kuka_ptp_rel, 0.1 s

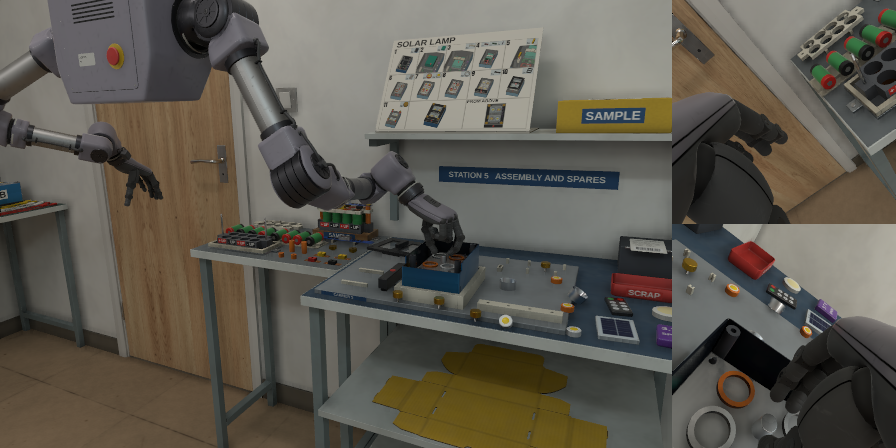R joints -11 31 94 -12 -84 97, 347 -570 106, 4 -9 -100, 2 -100 9, 27, tips 15 25 124, 22 67 125, 5 67 125, -11 40 65, -27 38 59. L joints -53 51 136 0 -46 51, 274 360 178, 0 0 -100, -100 0 0, 96, tips 15 12 123, 26 -105 124, 5 -106 125, -16 -106 122, -40 -102 103. Torso joints 569. Base. Camera -777 -919 451, 85 48 -23, 49 -87 -3

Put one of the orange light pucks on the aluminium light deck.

R: PTP_REL {A1 -0.48, A2 1.27, A3 1.91, A4 1.21, A5 -1.57, A6 0.18}
R: GRIP(37.5)
